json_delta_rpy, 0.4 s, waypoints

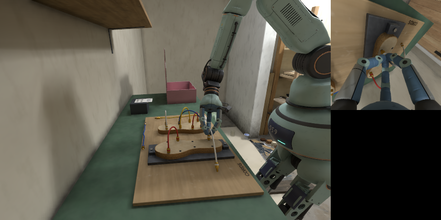R 405 56 82, 23 61 -75, 18 73 65, 0, tips 0 -8 146, 8 2 149, -6 2 149. Base. Camera 593 605 393, -4 -93 -36, -100 6 -5

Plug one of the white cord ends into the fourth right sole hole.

{"arm": {"position": {"x": -0.2, "y": 0.1, "z": -14.8}, "rotation": {"roll": -2.4, "pitch": 0.8, "yaw": 0.0}, "thumb": {"thumb_x": 0.0, "thumb_y": 5.1, "thumb_z": -2.8}, "index": {"index_x": -13.0, "index_y": -4.5, "index_z": -7.0}, "middle": {"middle_x": 14.0, "middle_y": -6.5, "middle_z": -8.0}}, "base": {"forward": 0.0, "left": -0.1, "turn_left": 0.0}}
